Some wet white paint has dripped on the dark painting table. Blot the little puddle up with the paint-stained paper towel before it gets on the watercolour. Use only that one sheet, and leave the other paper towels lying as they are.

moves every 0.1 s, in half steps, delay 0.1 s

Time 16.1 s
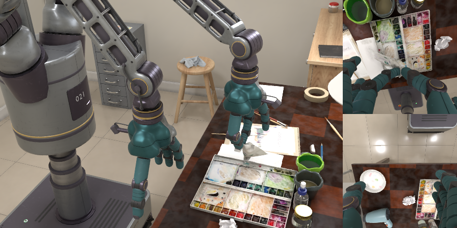C532 R480705486500600500537500593202t500381732i537616735m500616735r463616735e412532513 L552705535500600501444501417000t500518732i537376732m500490735r463376732e474571601

L485520469
L489512479
L490506487
L494500496
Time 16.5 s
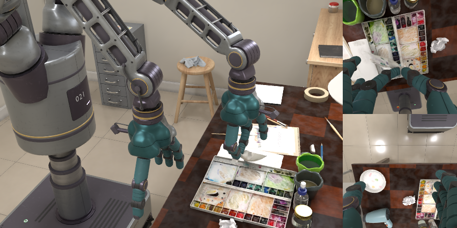C532 R480705486500600500537500593202t500381732i537616735m500616735r463616735e412532513 L549710528500600501444501417000t500518732i537376732m500490735r463376732e472578596

hold
hold
L499496503
hold
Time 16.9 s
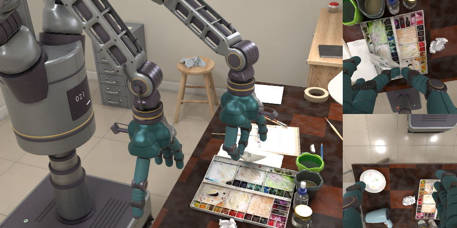C532 R480705486500600500537500593202t500381732i537616735m500616735r463616735e412532513 L549710528500600500444500417000t500518732i537376732m500490735r463376732e472578596

hold
hold
hold
hold
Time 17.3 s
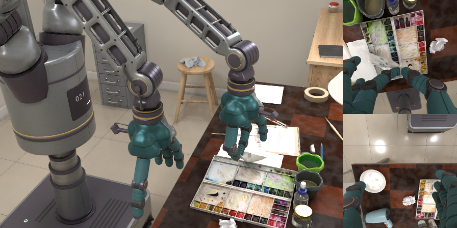C532 R480705486500600500537500593202t500381732i537616735m500616735r463616735e412532513 L549710527500600500444500417000t500518732i537376732m500490735r463376732e472578596

R505498507 L501492513
R514502512 L507488523
R526508522 L515482541
R538514530 L523476555
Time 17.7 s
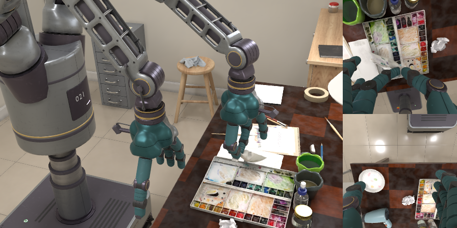C532 R481706487500600500537500593202t500381732i537616735m500616735r463616735e413532513 L550709530501600500444500417000t500518732i537376732m500490735r463376732e472576597

R553520539 L528474573
R561526544 L533474579
R568528550 L536478581
R570528549 L538484582e532496545
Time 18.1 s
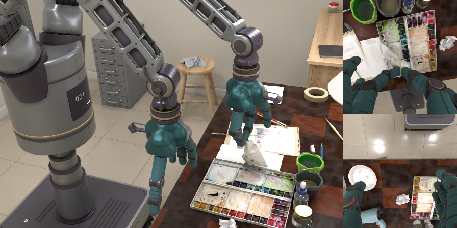C532 R494712495499600501537500593202t500381732i537616735m500616735r463616735e424540517 L557705546501600499444500417000t500518732i537376732m500490735r463376732e476566606

R573528550 L538488582
R571530551 L540490581
R571530551 L535494574
R570530549 L534494566
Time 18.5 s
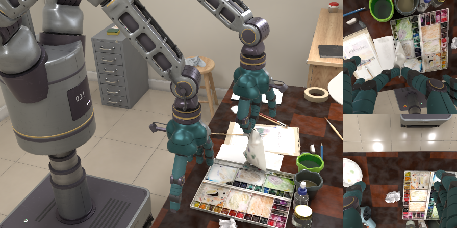C532 R507717504498600501537500593202t500381732i537616735m500616735r463616735e433546521 L564704559501600499444500417000t500518732i537376732m500490735r463376732e480563614

R570530549 L523496549
R567530548 L514496533
R558532541 L504496516
R549534534
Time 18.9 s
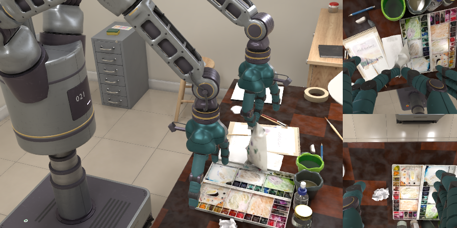C532 R522725514498600500537500593202t500381732i537616735m500616735r463616735e445559528 L569704568500600499444500417000t500518732i537376732m500490735r463376732e483563620

R537536528
R531536524
R526538522
R523542519
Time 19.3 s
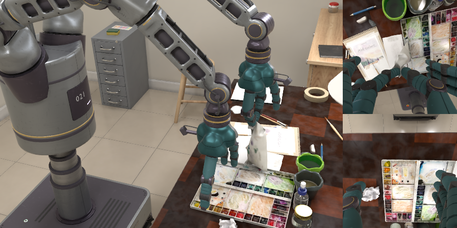C532 R529732518498600500537500593202t500381732i537616735m500616735r463616735e450566531 L569703568500600500444500417000t500518732i537376732m500490735r463376732e483563619

R521542519 L499496503
R520538516
R516530513
R508520510 L496496502
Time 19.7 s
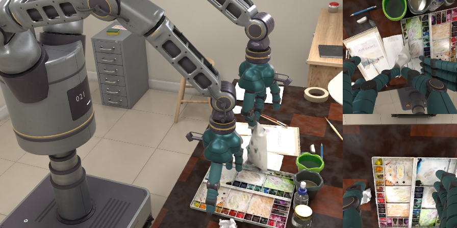C532 R534741522499600500537500593202t500381732i537616735m500616735r463616735e454575533 L569703568500600500444500417000t500518732i537376732m500490735r463376732e483563619

R504506505
hold
R498496501
hold
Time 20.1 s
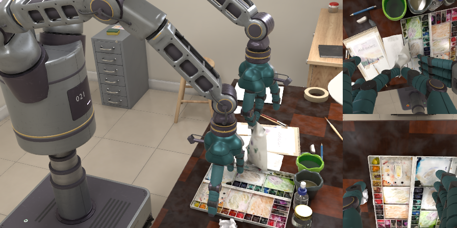C532 R535743522499600500537500593202t500381732i537616735m500616735r463616735e455578534 L569703568500600500444500417000t500518732i537376732m500490735r463376732e483563619

hold
hold
hold
R498496501 L497496499
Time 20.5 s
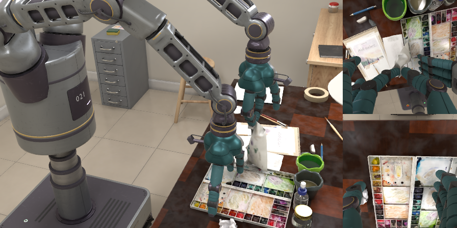C532 R535743522500600500537500593202t500381732i537616735m500616735r463616735e455577534 L569704568500600500444500417000t500518732i537376732m500490735r463376732e483563619

R497496499
hold
hold
hold
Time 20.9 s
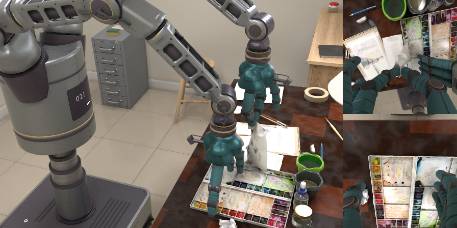C532 R535743522500600500537500593202t500381732i537616735m500616735r463616735e455577534 L569703568500600500444500417000t500518732i537376732m500490735r463376732e483563619

hold
R499500503
R499504503
R496508502
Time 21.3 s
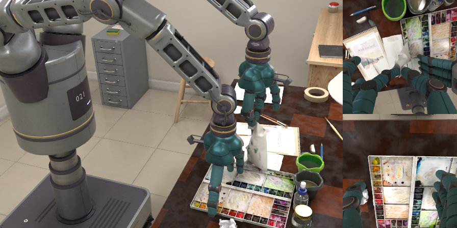C532 R535744522500600500537500593202t500381732i537616735m500616735r463616735e455578534 L569703568500600500444500417000t500518732i537376732m500490735r463376732e483563619

R498508501
R498506501
R498506501
R498506501
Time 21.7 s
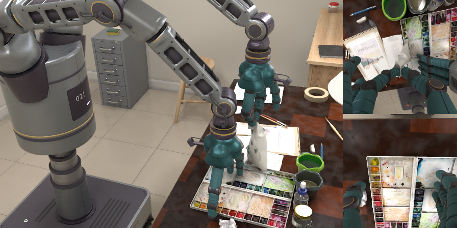C532 R535746522499600500537500593202t500381732i537616735m500616735r463616735e456579534 L569703568500600500444500417000t500518732i537376732m500490735r463376732e483563619

R498506501
hold
hold
hold
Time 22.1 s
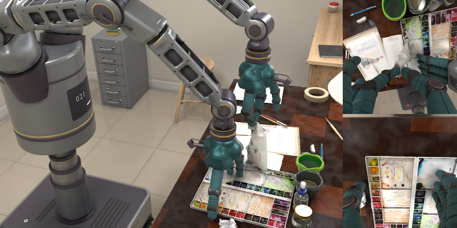C532 R535748522500600500537500593202t500381732i537616735m500616735r463616735e456581534 L569703568500600500444500417000t500518732i537376732m500490735r463376732e483563619

R498498501
R498502501
R498504501
R499506503
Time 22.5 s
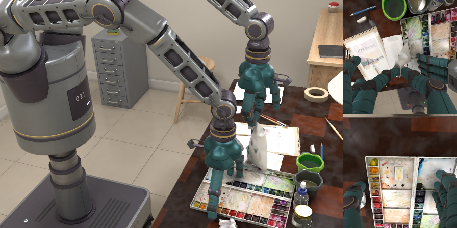C532 R535748522500600500537500593202t500381732i537616735m500616735r463617735e456581534 L569703568500600500444500417000t500518732i537376732m500490735r463376732e483563619

R497508503
hold
R496506502
hold
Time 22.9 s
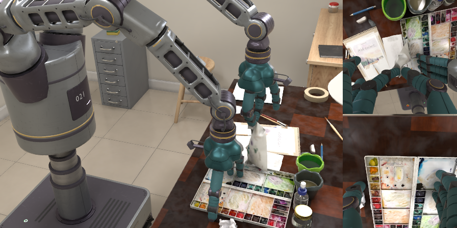C532 R535748522500600501537499593202t500380732i537617735m500617735r463617735e456582533 L569703568500600500444500417000t500518732i537376732m500490735r463376732e483563619

hold
L499494503
L499488503
L500484504
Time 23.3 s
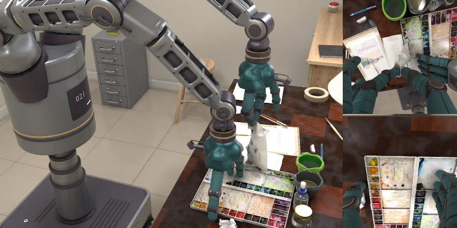C532 R535748522500600501537499593202t500380732i537617735m500617735r463617735e456582533 L569703568500600500444500417000t500518732i537376732m500490735r463376732e483563619

L500484504
L500486504
L501486502
Rr500501500 L501484502
